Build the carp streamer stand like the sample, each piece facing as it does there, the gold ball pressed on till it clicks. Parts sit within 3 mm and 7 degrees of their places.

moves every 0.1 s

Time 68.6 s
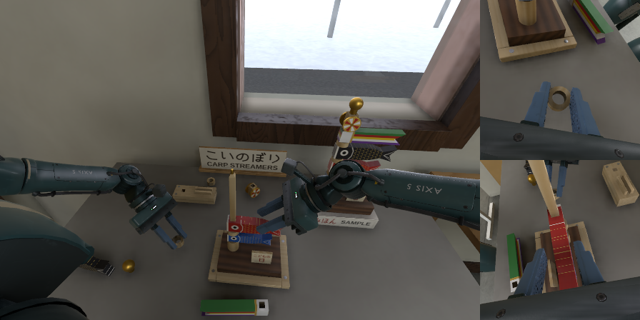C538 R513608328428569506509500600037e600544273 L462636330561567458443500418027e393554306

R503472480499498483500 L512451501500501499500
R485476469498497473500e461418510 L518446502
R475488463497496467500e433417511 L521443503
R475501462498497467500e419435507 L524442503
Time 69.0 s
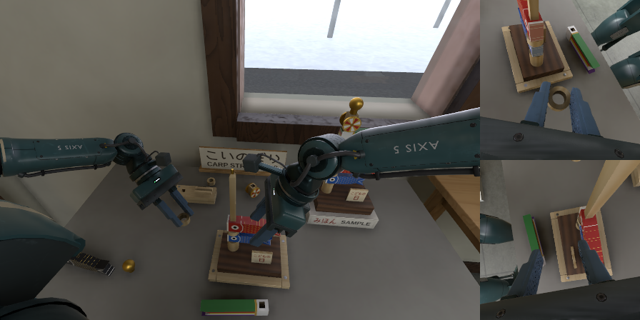C538 R507601314462592501504500600048e585513276 L470612331561567457442500418027e390547303

R480521467499498473500e428469507 L525442503499500499500
R483537474499498480500e445503512 L525442503
R484546478499498485500e458523515 L526442503
R484547479500499487500e466534515 L526443503
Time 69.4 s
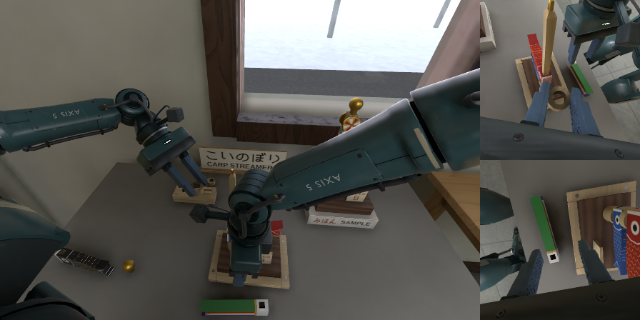C539 R499618302491600500501500600048e558510280 L481586333561567457442500418027e391544305

R485544480500499489500e483552517 L524445503
R486539483500499490500e499566516 L522449503
R490528489500499493500e504556509 L517462502
R494517493501500496500e502536503 L510477501e508494507
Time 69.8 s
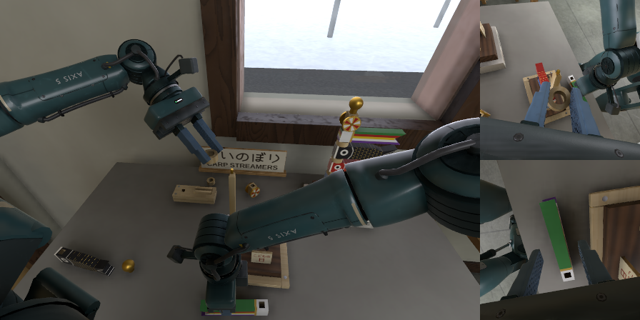C539 R494632296504600499499501600048e554534286 L489566334561567457442500418027e397541311

R498507497501500498500e501518501 L504489501e502494503
R500502499 L502497500e500497501
Le499501500
R500500500 L500501500
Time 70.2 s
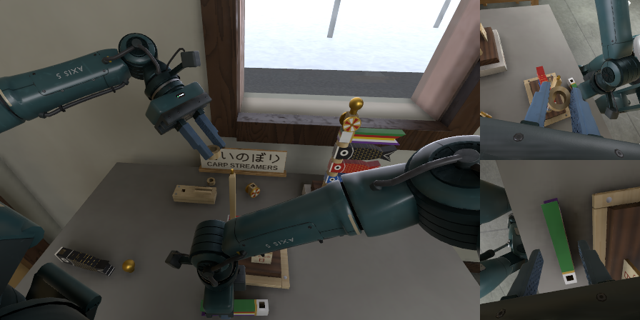C538 R494633295505600500500500600048e555539287 L490565334561567457442500418027e398541312

L501500500
L506501496
L513503492499501500500
L519506488499501501500
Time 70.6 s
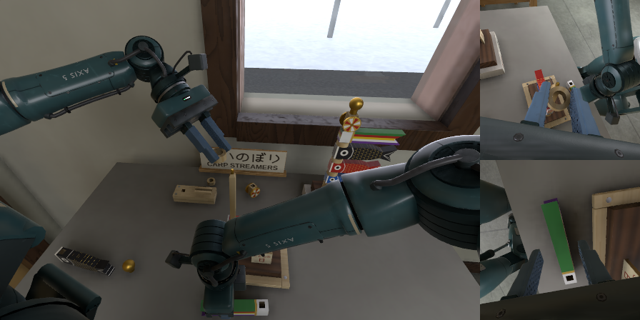C538 R494633295505600500500500600048e555539287 L494566332560567456442499419027e399541313

L522508487
L515512490
L506517496
L501519499
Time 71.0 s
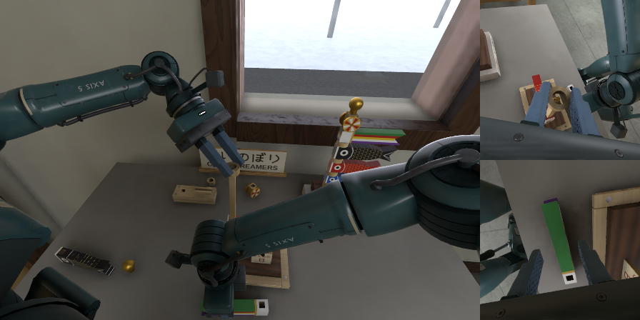C538 R494633295505600500500500600048e555539287 L500572328560567456442499419027e401542316

L499521500
L499530501
L500540501
L500546500
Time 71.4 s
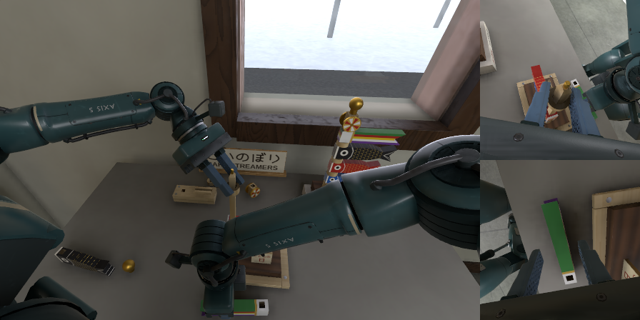C538 R494633295505600500500500600048e555539287 L500587328560567456442499419027e401546315

L499549500500500501500
L499545500
L499537500
L499526501
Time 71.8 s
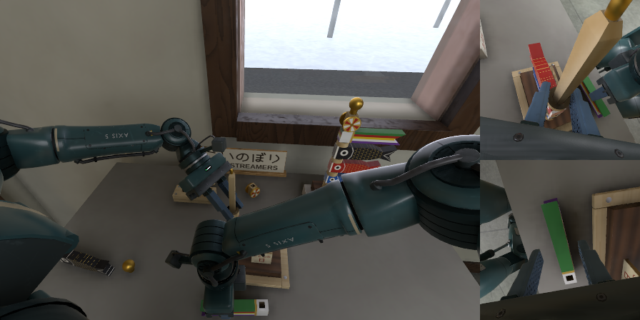C538 R494633295505600500500500600048e555539287 L499605328560567455441498419027e402552315

L500517500
L500509500
hold
hold
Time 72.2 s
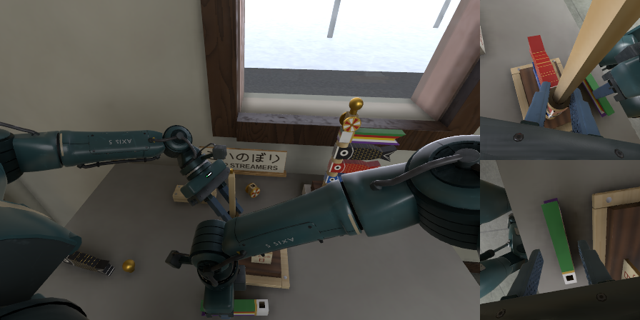C538 R494633295505600500500500600048e555539287 L499608328560567456441499419027e403553316

L500500500500500500518
hold
hold
hold
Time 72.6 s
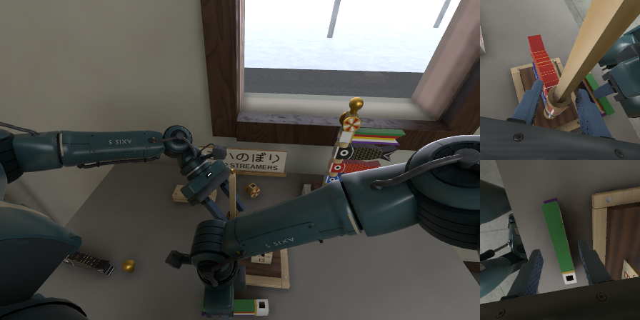C538 R494633295505600500500500600048e555539287 L499608328560567456441499419045e403553316

L499499500
Re502503500 L495494504
L488488508
Re502505500 L476484511502499503500
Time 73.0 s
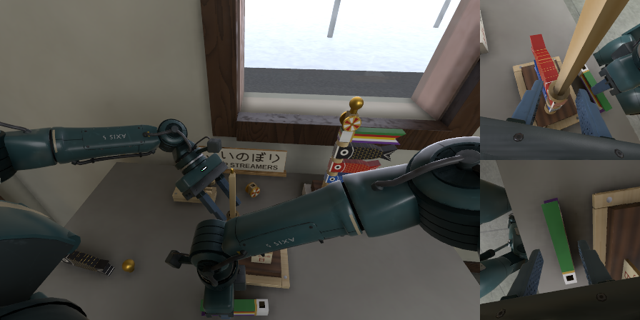C539 R494633295505600500499500600048e555539287 L495605330559568456442498419045e401552315

R500500500 L464486512505498507503
L451501505509496513500
L442518496512494519500
L438525492514493523500
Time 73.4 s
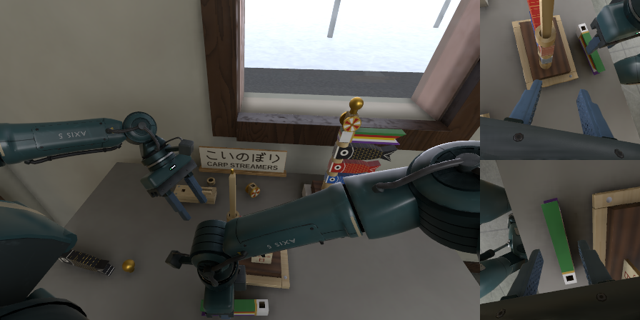C538 R494633295505600500500500600048e556540287 L473607331544585472448499414048e391546304

L438525492514493524500
L438525492513492524500
L437524492512492524500
L436523492511493525500
